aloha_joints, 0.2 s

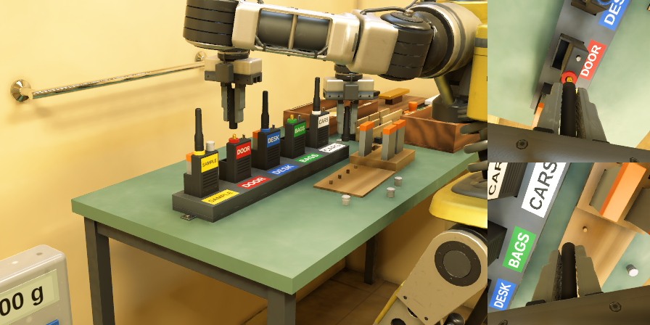R joints 89 36 -97 122 -95 84 -46, 339 -97 906, 0 0 -100, -73 -68 0, 17. L joints 103 50 -101 108 -82 87 159, 425 206 977, 0 0 -100, -98 -20 0, 17. Torso joints 400. Base. Camera -425 1123 1276, 63 -71 -31, -75 -67 0
[1.804, 0.869, -1.755, 1.884, -1.429, 1.523, 2.773, 0.15, 1.553, 0.630, -1.693, 2.137, -1.654, 1.464, -0.805, 0.15, 0.400, 0.000, 0.000, 0.000]

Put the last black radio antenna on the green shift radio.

[1.809, 0.868, -1.758, 1.884, -1.425, 1.523, 2.772, 0.00, 1.621, 0.545, -1.662, 2.015, -1.558, 1.492, -1.329, 0.00, 0.399, 0.000, 0.000, 0.000]
